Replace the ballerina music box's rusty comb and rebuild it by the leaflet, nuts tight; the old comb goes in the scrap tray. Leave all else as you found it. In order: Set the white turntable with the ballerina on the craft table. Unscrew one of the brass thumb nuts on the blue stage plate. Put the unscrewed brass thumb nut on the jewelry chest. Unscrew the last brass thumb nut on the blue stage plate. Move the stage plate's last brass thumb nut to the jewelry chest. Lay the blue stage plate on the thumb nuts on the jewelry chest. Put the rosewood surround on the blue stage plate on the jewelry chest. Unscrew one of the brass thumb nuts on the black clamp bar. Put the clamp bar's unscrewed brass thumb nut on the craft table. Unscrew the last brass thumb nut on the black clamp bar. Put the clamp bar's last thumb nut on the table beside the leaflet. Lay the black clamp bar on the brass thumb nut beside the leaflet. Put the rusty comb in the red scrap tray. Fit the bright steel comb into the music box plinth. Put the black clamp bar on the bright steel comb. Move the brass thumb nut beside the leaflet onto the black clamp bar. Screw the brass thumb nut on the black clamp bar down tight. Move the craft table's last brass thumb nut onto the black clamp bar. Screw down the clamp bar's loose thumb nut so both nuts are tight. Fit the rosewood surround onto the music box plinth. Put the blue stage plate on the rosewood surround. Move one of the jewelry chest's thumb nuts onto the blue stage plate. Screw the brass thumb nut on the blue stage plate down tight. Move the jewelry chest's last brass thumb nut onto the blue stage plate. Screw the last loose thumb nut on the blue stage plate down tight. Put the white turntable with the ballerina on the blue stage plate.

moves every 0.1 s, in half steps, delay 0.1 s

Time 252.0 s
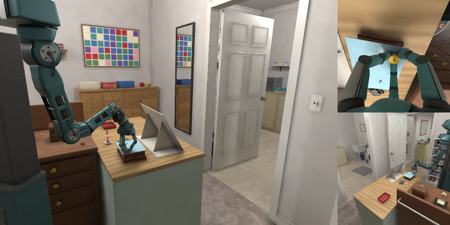C513 R445617518499600500401499489022t500482653i518511653m484509653e393574462

Rt500506497i488493495m509495495
Ri490494495
hold
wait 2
R501500502500492500500t500506497i490494495
R501500502500482500500
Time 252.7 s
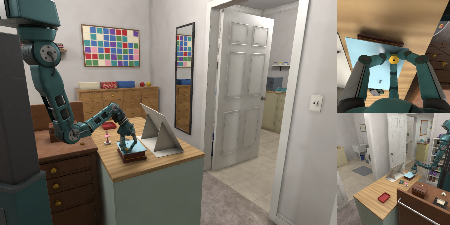C513 R445617518499600500401499489020t500483652i517510652m485509652e393574462

R501500502502478499500m509495496
R501498502502478499500t500506497
R501498502500474500500t500507497i488493494m510494495
R501498502500468500500
R501498502500466500500
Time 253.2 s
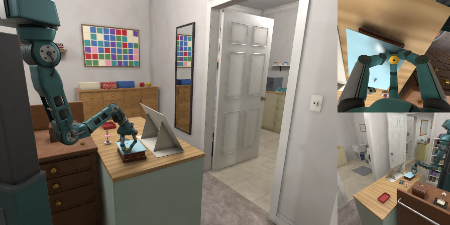C513 R445617518499600500405499470019t500483652i517510652m485509652e392574460

R501496502502466499500
R501494502502468499500
R502492499500472500500
R500492500500484500500
hold
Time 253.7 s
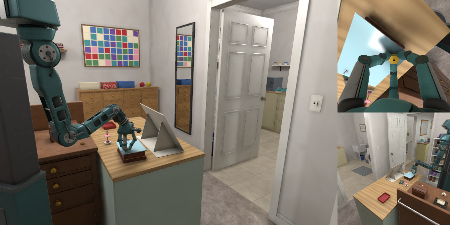C513 R445616518500600500418500443019t500483652i516510652m485509652e392575458

R501498502
hold
hold
hold
hold
R500492500
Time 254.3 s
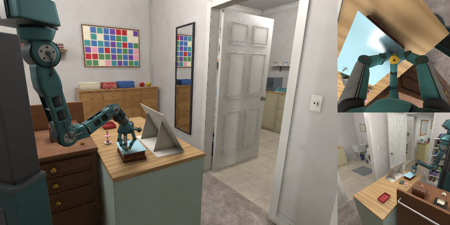C513 R445615518500600500419500441019t500483652i516510652m485509652e392575458

R500482500
R492474502500498500500
R477470503
R445480507498496501500
R418492510498494501500
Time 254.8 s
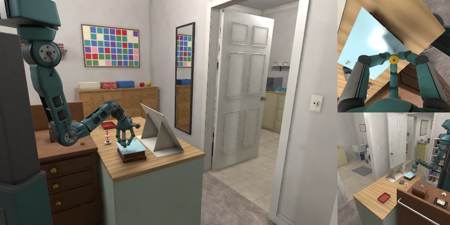C513 R441609519500600500420500440019t500483652i516509652m485509652e392574458

R403498511500494500500
R399500513501494502500
R397500514501494502500
R397500514499494503500
R397500514499492503500
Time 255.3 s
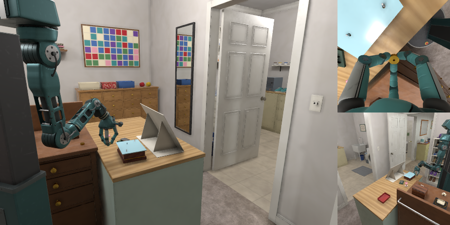C513 R415609522500600500423500436019t500483652i516509652m485509652e385575452

R398500515500492500500
R397500514500494500500
R397500514499494503500
R397500514499494503500
R398500515499494503500
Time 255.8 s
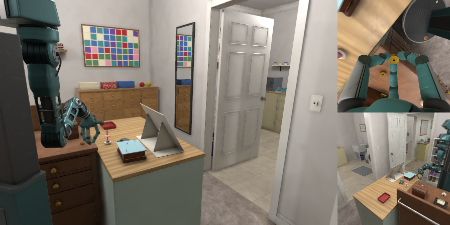C513 R387609526500600500428500431019t500483652i516509652m485509652e383575452

R398500515499492503500
R398500515501492502500
R397500514501494502500
R399500513499494503500
R411504511498494501500
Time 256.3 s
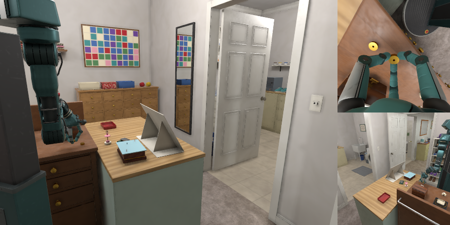C513 R359609530500600500432500427019t500483652i516509652m485509652e377574461

R427510510
R456522506501498502500
R486532503501498502500
R500532500
R502524499
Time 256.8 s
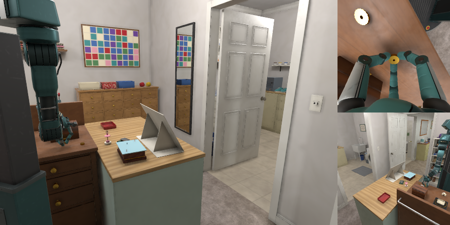C513 R346614532500600500434500425019t500483652i516509652m485509652e371573466

R502518499
R500514500
R500508500
hold
R500502500
hold
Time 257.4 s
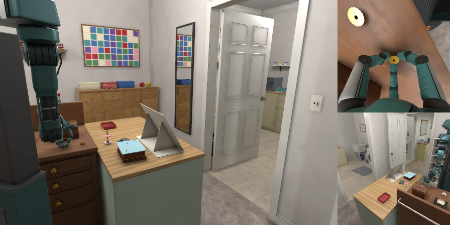C513 R346618532500600500434500425019t500483652i516509652m485509652e372573465

Ri490494495
hold
Rt500506497i492495496m508496496
Rt500502499i497498499m503499499
Rt500499500i501500500m499500500
Rt500499500i501501500m499501500
Rt500498500i502501500m498501500
Rt500498500i502501500m498501500
Rt500495500i505503500m495503500
Rt500494500i506503500m494503500
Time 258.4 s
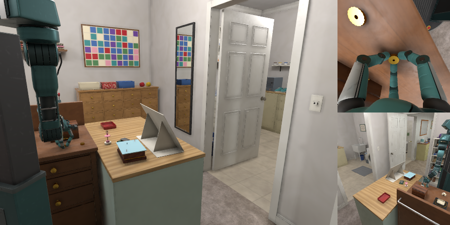C513 R346618532500600500434500425023t500480652i518510652m483510652e372573465

Rt500493501i506503501m494504501
Rt500494501i505503501m495503501
hold
Rt500499500i500500501m501500500
Rt500505499i494497498m506497498
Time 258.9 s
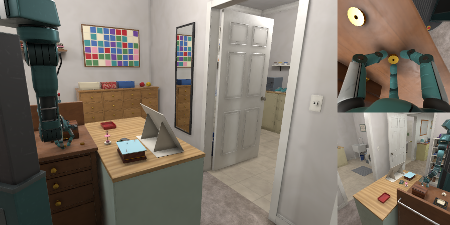C513 R346618531500600500434500425037t500473652i523513652m477513652e372573465

Rt500509497i490494496m510494496
Rt500509497i489494496m510494496
Rt500497502i503502502m496502502
Rt500494503i507504504
Rt500493503i508504504m492505504
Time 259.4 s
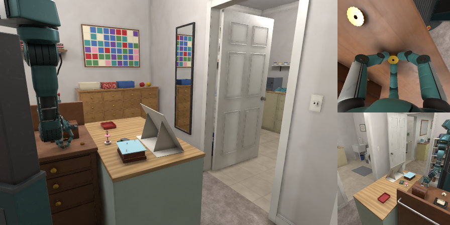C513 R346618532500600500434500425025t500479651i518510651m482510651e372573465

R500486500t500489502i509505502m492504502
R503460501t500483501i514508501m489506501
R522448504500506500500t500484499i515508499m487508499
R556456505500516500500t500485499i514508499m485508499
R587472508498524501500t500486499i514508499m485509499
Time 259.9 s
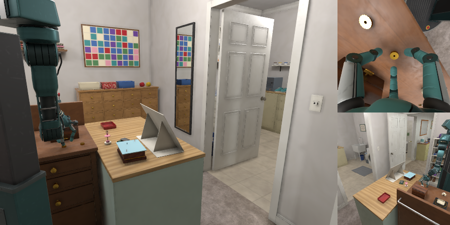C513 R350610532500600500432500427061t500459653i534519653m468519653e371573466

R603490509498528501500t500484500i515509500m484509500
R610500510499528498500t500483500i516509500m484509500
R610504510501530497500t500483500i516509500m484509500
R608504511499530498500t500483500i516509500m484509500
R608504511499530498500t500485500i516509499m484509499
